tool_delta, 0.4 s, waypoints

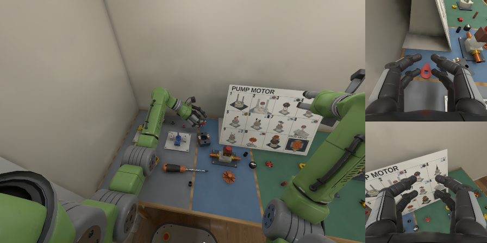R 442 308 350, 41 58 71, 86 1 -50, 37, tips 18 -26 147, 18 26 147, -18 27 147, -18 -27 147. L 105 552 504, 82 57 -8, -10 0 -100, 17, tips 18 17 147, 18 -17 147, -18 -19 147, -18 20 147. Base. Camera 624, 0 75 67, 100 0 0

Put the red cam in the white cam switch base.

R500500499501501499499t500500500i500500500m500501500r500500500 L502539432501500500501t500500500i500500500m500515495r500485495 B499500500
